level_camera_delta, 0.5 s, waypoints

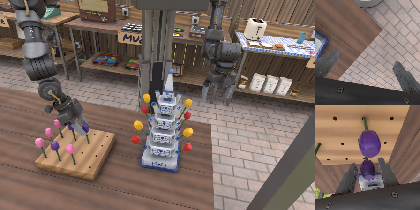R -264 571 587, 44 90 -2, -4 4 100, 43. L 296 469 731, 0 100 0, 96 0 28, 110. Camera 691, 4 59 81, 100 -7 0

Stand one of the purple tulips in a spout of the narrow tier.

R500500500500500499479 L500500500500500500500
